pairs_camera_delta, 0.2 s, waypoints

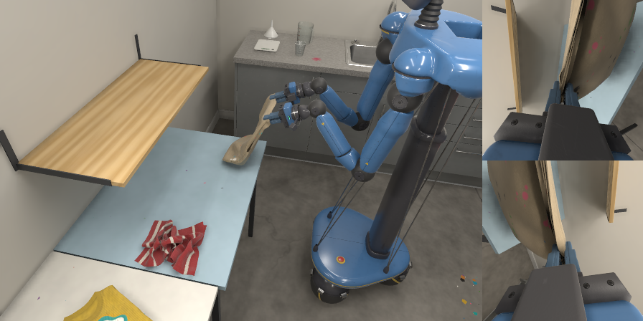R 153 -295 1645, -91 22 35, -38 -76 -53, 12. L 115 -180 1502, -88 14 45, 37 79 48, 12. Base. Camera 1851, 2 -78 -62

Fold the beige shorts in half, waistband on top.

R: position x=+1 y=-30 z=-23 rotation rx=+0.1 ry=-0.2 rz=+0.4 grip=-12 | L: position x=+1 y=-29 z=-24 rotation rx=+0.2 ry=-0.4 rz=+0.4 grip=-6 | base forward=+0 left=+0 turn_left=+0.0
